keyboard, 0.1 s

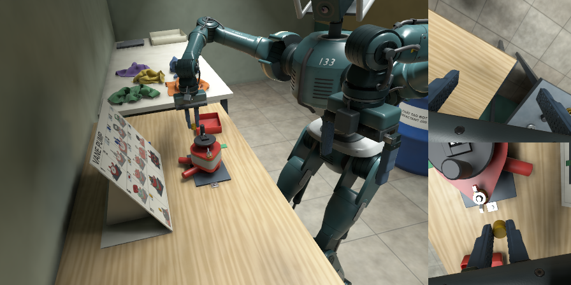R -114 498 1021, 0 100 0, -97 0 -23, 19. L 232 335 483, 0 100 0, 50 0 -86, 110. Base. Camera 624, -4 49 87, 100 8 0

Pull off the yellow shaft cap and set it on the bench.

R> a4 f20 w11 x9
